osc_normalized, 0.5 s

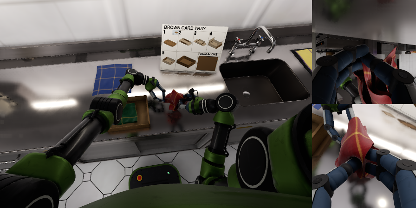R 449 -206 181, 71 23 -67, 42 -89 14, 1, tips 0 -11 145, 12 8 146, -12 6 146. L 530 -118 68, -73 -51 -46, 54 -84 8, 0, tips 0 4 146, 12 -2 147, -12 -7 148. Base. Camera 99 -11 813, 48 -7 -88, -15 -99 0

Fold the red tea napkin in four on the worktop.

[0.000, 0.000, 0.000, 0.000, 0.000, 0.000, 1.00, 0.000, 0.000, 0.000, 0.000, 0.000, 0.000, 0.000, 0.000, 0.000, -0.016, -0.016, 0.006, 0.000, 0.000, 0.000, 0.72, 0.000, 0.195, 0.036, 0.000, -0.179, 0.028, 0.000, -0.172, 0.028, 0.000, 0.000, 0.000]
